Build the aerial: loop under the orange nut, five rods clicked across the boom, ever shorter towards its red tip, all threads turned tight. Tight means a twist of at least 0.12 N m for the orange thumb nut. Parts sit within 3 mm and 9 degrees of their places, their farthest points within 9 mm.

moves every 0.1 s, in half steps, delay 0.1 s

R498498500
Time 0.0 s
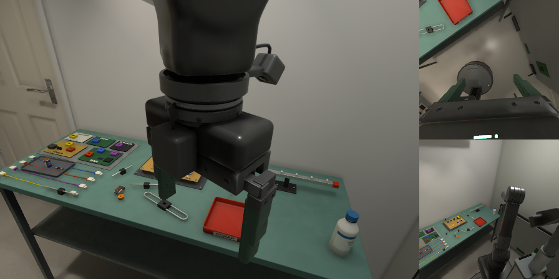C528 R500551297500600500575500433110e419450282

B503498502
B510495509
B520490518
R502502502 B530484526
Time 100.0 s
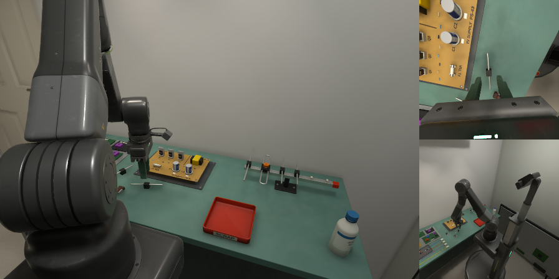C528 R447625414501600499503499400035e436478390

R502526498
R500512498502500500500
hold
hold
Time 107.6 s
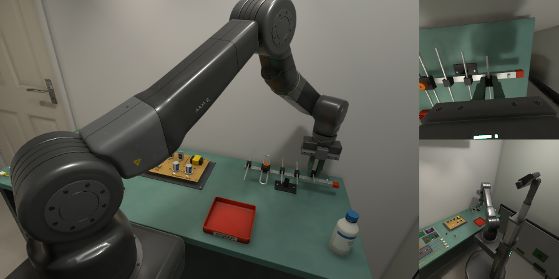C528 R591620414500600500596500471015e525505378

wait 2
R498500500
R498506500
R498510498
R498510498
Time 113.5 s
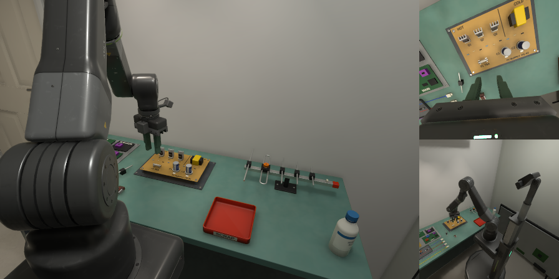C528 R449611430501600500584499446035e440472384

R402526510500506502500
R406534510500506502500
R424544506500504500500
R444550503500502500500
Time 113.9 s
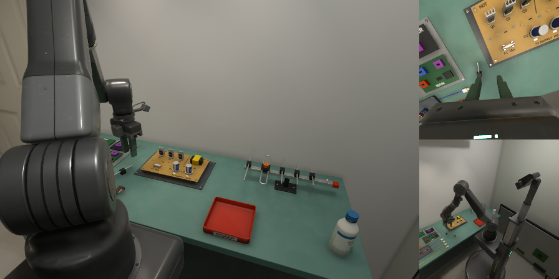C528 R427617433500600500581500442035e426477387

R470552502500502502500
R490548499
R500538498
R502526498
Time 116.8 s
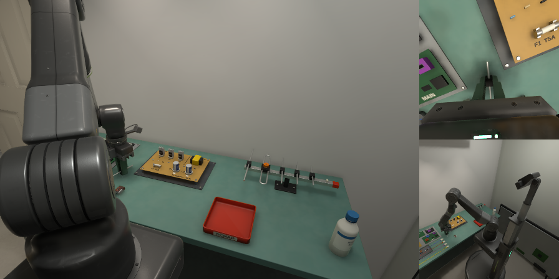C528 R420638434500600499581500441015e417493398

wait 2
R502484498
R502466498
R502448498
R506432498500498500500
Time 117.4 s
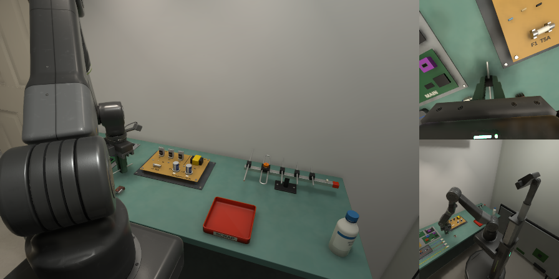C528 R420634433500600499581500441015e418491396

R528420496500496500500
R552420493500496500500
R574434490500496500500
R589452487500494500500
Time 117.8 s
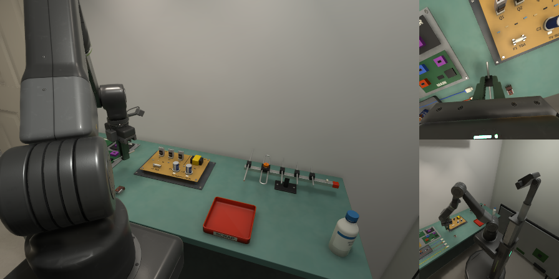C528 R426618433500600500582500443015e425478388

R599474484500494500500
R603490484500494498500
R605496486500494498500
R605498486500494498500
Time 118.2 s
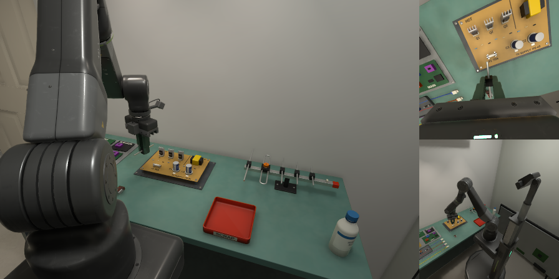C528 R447611430499600500584500446015e439472385

R605498486500496500500
R603498484500496500500
R605500484500494498500
R605500484500494498500
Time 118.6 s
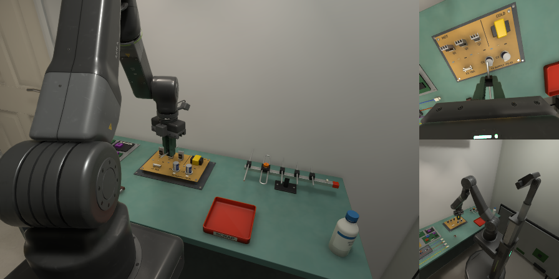C528 R470611427499600499586501450015e453472385

R603500486500494498500
R603498486502494500500
R603498486500496500500
R605498486500496498500
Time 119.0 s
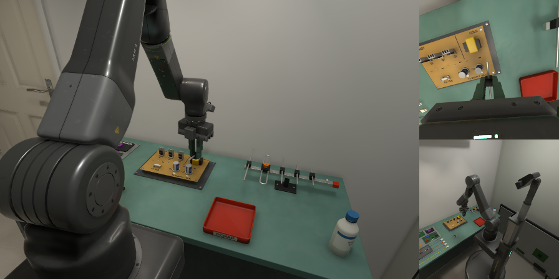C528 R493611424499600500589501454015e468473385

R605500486500494498500
R603498486500494498500
R603498484500494498500
R603498486500494500500
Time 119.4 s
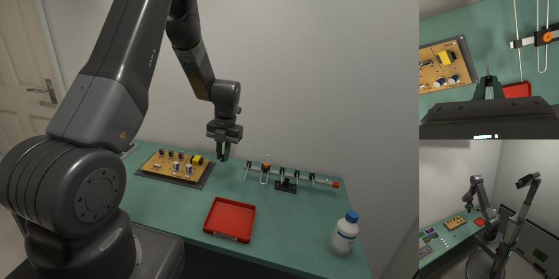C528 R516611421499600499590500457015e482475383

R603500486500496500500
R603500486500496498500
R603498484500494498500
R601498484500494500500
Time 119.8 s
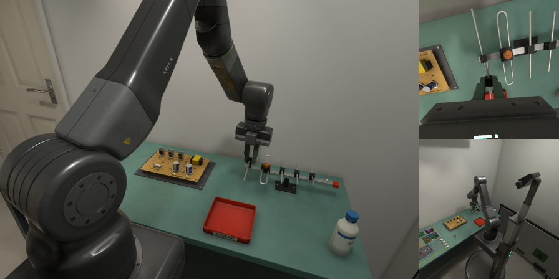C528 R540612418499600499592500461015e496480381

R601500486500494500500
R601502486502494498500
R601504486502496498500
R601504486500496498500
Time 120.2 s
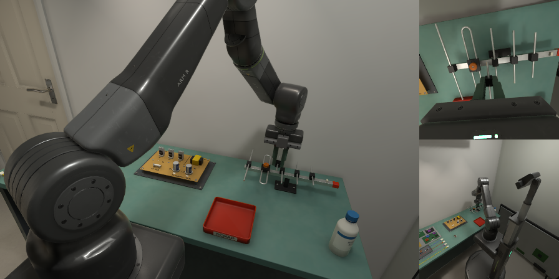C528 R563612415499600500594501466015e509487379

R601504486500494498500
R599506486500494500500
R591510487500496500500
R580512489
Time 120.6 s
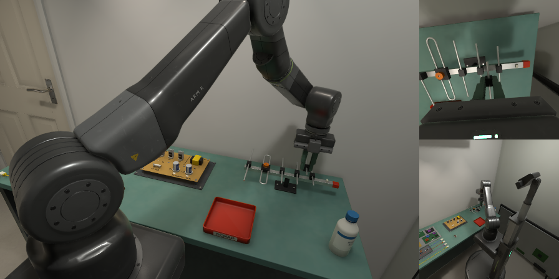C528 R586613412499600500595501469015e521498376

R564512492500498498500
R548516493
R528518494
R512518497
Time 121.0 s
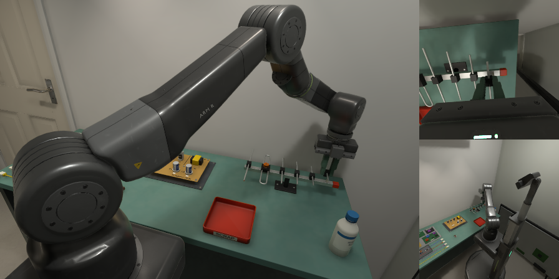C528 R601617410499600499596501471015e530510376

hold
hold
R498498498
hold
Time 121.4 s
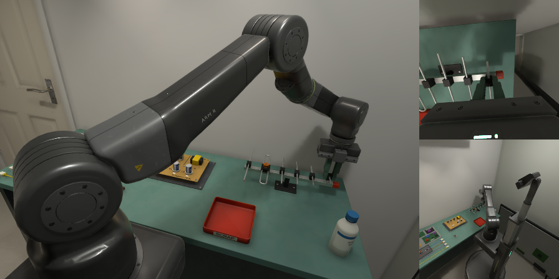C528 R603620410500600500596500471015e531512376

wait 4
R496496500
hold
R496498500
hold
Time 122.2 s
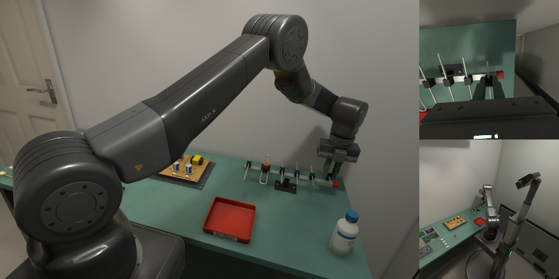C528 R602620410500600499596500471015e531512376

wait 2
R498500498
R498504498
R498508498
R498510498
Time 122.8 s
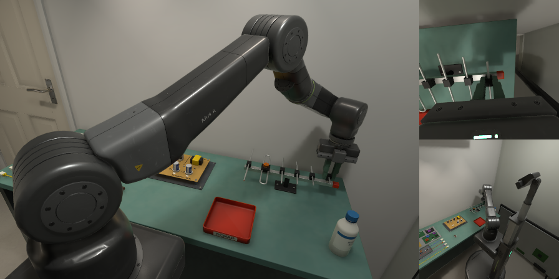C528 R602620410500600499596500471015e531512376

R498512500
R498514498
R498516498
R498524498
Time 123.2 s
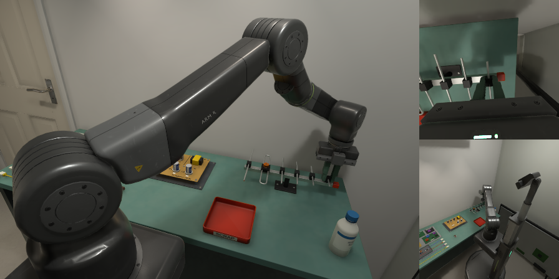C528 R602622410500600500596500471015e532514376

R498532498
R498536498
R498540498
R498542498
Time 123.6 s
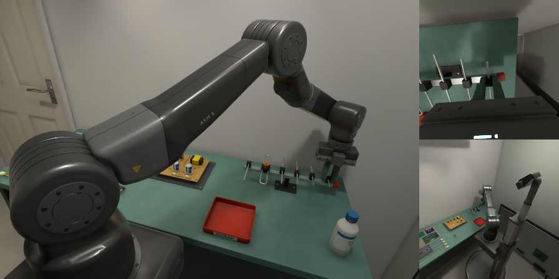C528 R602623410500600499596500471015e532515377

hold
hold
R496518498
R496498498
R498494498
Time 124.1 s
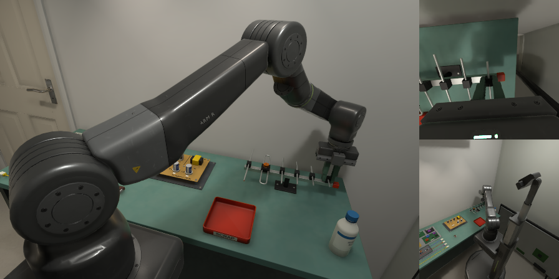C528 R602623410500600499596500471015e532515376

hold
R498492498
hold
hold
R498492498502500500520
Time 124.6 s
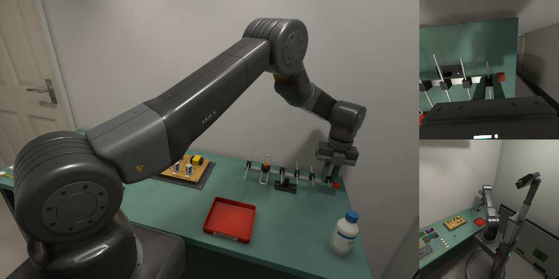C528 R602623410500600499596500471015e532514376

hold
hold
hold
hold
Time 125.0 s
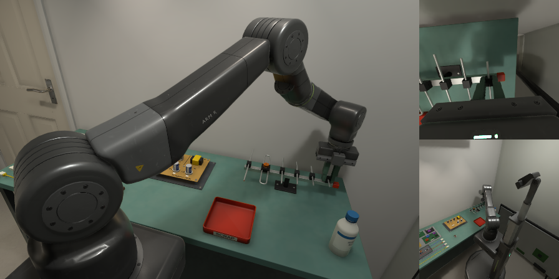C528 R602622410500600500596500471023e532514376

R496498498500500500500
hold
hold
hold
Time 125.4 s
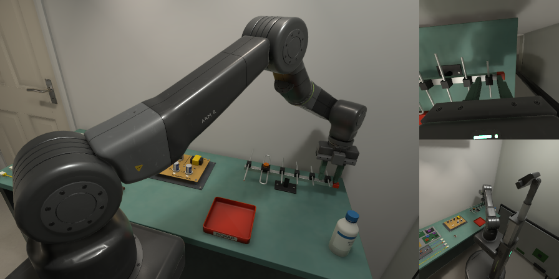C528 R602622410500600500596500471035e531513376

R498490500
R498478500
R498458498
R498444492
R492432474
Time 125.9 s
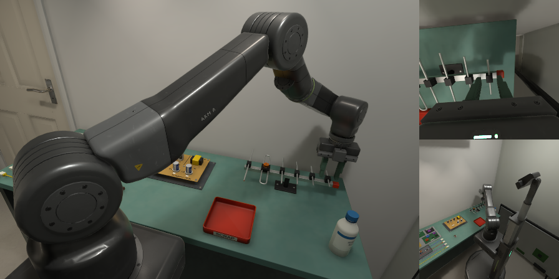C528 R602617410500600500596500471035e530510375

R485430455
R478436435
R473446423
R473460421
